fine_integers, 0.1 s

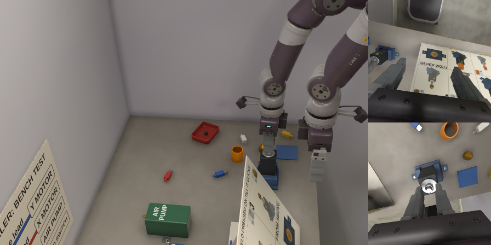R 440 -131 144, 0 0 -100, -12 -99 0, 26. L 336 99 298, 0 0 -100, 0 100 0, 94. Base. Camera 459 957 1088, 16 -77 -62, -99 -15 -7
44032,-13127,14401,31338,-1928,38,2582,33608,9915,29763,-3,-31394,0,9400,0,0,0

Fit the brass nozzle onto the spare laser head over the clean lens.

44185,-14415,15823,31297,-2475,23,2582,33591,9909,29770,-3,-31406,0,9400,3,-2,2
